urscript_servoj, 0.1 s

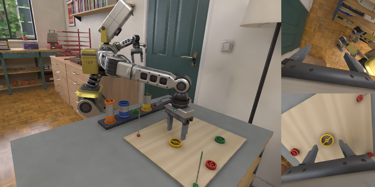R joints 87 80 -96 53 -85 83 -51, 370 -655 66, 0 1 -100, -41 91 1, 70. L joints 102 86 -74 133 -70 99 3, 299 295 226, 11 -13 -98, -74 -68 0, 110. Torso joints 313. Base. Camera 145 -1204 427, 12 94 -32, 99 -11 4
servoj([1.5148, 1.3908, -1.6669, 0.9334, -1.4786, 1.4454, -0.8894]) # right
rq_move(94) # right
servoj([1.7791, 1.4990, -1.2981, 2.3169, -1.2246, 1.7329, 0.0512]) # left
rq_move(0) # left
set_torso([0.313])
set_base([0.000, 0.000, 0.0000])

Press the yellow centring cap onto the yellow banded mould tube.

servoj([1.5006, 1.3679, -1.7045, 0.8969, -1.4552, 1.4066, -0.8956]) # right
set_base([0.000, 0.000, -0.0001])
